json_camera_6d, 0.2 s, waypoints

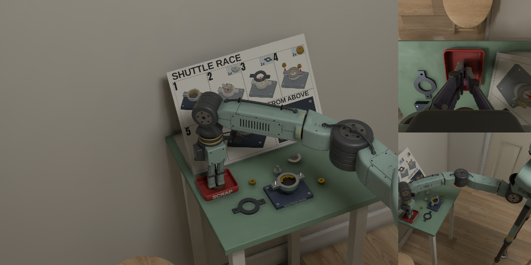R 43 129 1819, 9 76 64, -35 -58 74, 2. Base. Camera 1304, -9 -76 -64
{"arm": {"position": [0.043, 0.129, 1.819], "rotation": [-0.934, 0.286, -0.215, -0.348, -0.582, 0.735], "gripper": 0.002}, "base": [0.000, 0.000, 0.000]}

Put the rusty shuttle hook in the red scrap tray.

{"arm": {"position": [0.043, 0.128, 1.820], "rotation": [-0.933, 0.290, -0.211, -0.347, -0.577, 0.739], "gripper": 0.012}, "base": [0.000, 0.000, 0.000]}
